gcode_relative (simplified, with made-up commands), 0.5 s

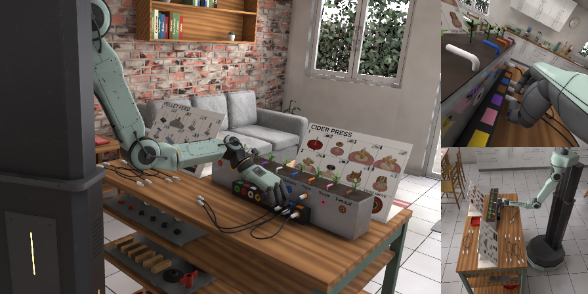R 395 -524 894, 5 -34 -94, -60 -76 24, 12, tips 22 34 129, 23 79 131, 8 52 89, -13 48 80. Base. Camera -909 -567 1468, 94 18 -28, 20 -98 5

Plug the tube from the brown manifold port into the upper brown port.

G91 G1 X8.6 Y66.3 Z37.5 A2.4 B-3.5 C20.6 S12.2
